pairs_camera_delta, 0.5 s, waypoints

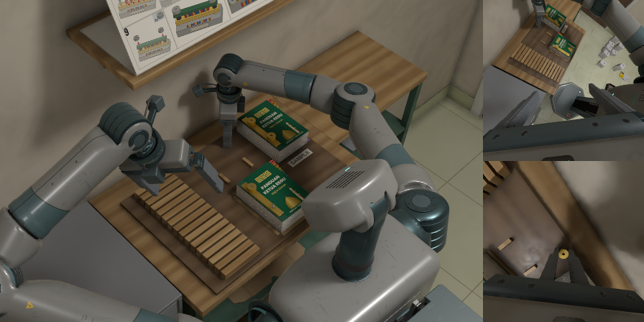R -41 -62 2056, -4 67 74, 2 -74 67, 24. L -111 52 1421, 33 42 85, 94 -6 -33, 128. Base. Camera 1512, 5 -67 -74

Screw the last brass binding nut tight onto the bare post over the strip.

R: position x=+1 y=-10 z=-12 rotation rx=+0.4 ry=-1.2 rz=-0.9 grip=-23 | L: position x=+0 y=+0 z=+0 | base forward=+0 left=+0 turn_left=+0.0
